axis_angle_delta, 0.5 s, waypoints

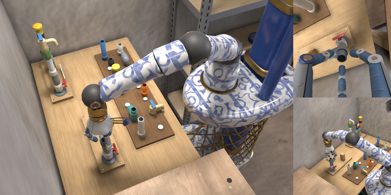R 606 80 168, 0 -1 -100, 81 58 -1, 44, tips 0 -30 146, 25 14 147, -26 15 146. Base. Camera 681 648 1091, -25 -58 -78, -91 40 0

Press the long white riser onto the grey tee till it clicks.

position: -8.7 -2.5 2.2; rotation: 0.08 -0.97 0.23 20.9; gripper: 4.4; thumb: 0.0 0.0 0.0; index: 0.0 0.0 0.0; middle: 0.0 0.0 0.0
base: 0.0 0.0 0.0
